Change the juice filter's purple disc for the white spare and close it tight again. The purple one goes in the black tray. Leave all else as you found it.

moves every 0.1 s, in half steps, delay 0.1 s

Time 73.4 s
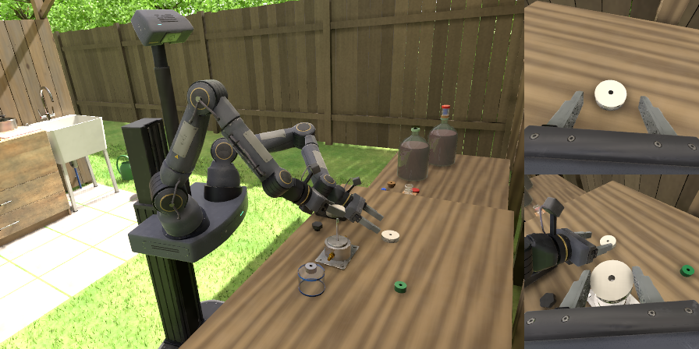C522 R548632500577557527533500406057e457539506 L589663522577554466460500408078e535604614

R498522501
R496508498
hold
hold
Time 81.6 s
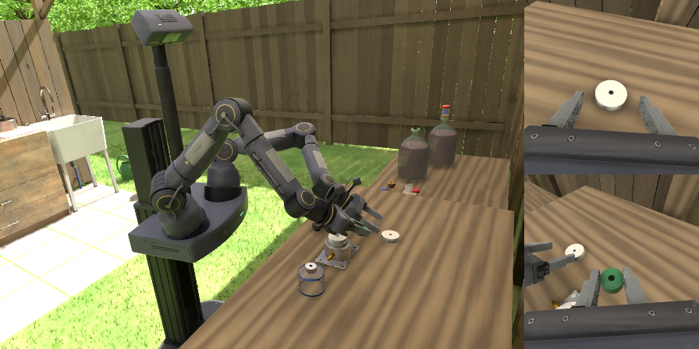C522 R562640484582554519522500403031e471550503 L589663522577554466460500408078e535604615

R442462575500484500500
R453480563500486500500
R472510538
R488530515
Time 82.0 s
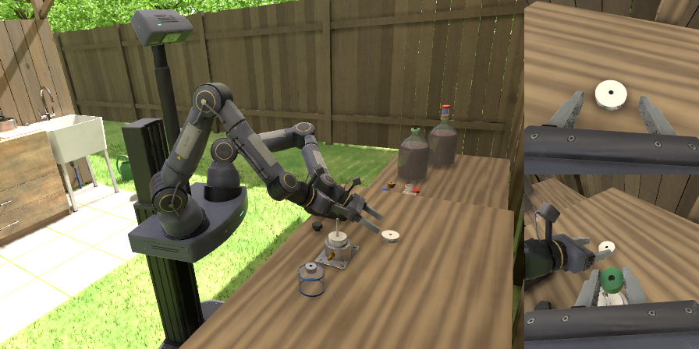C522 R551633498580554527532499405031e459540506 L589663522577554466460500408078e535604615

R497524499
R497508499
hold
hold
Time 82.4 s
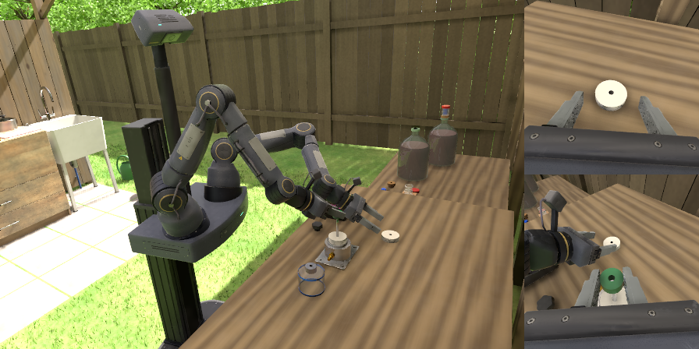C522 R549637501579554529534500406031e462542506 L589663522577554466460500408078e535604615

hold
R499502498
R499506498e512506507
R499508498
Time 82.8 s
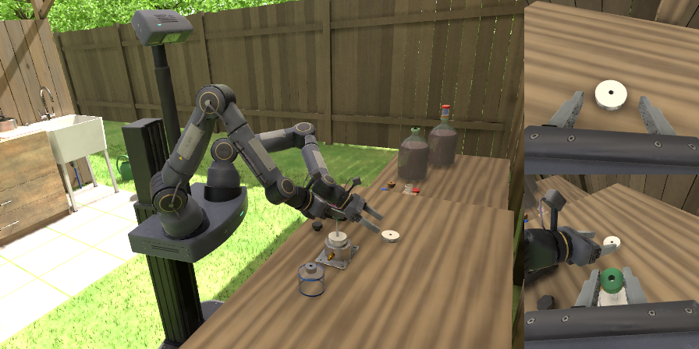C522 R549637501579554529534500406031e462542507 L589663522577554466460500408078e535604615

R497506499
R497506499
R498508501
R498508501
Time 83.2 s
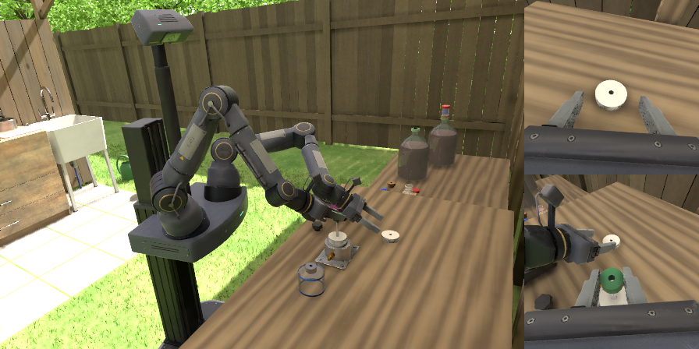C522 R549639501579554529534500406031e464543507 L589663522577554466460500408078e535604615

R497506499
R497504499
hold
hold
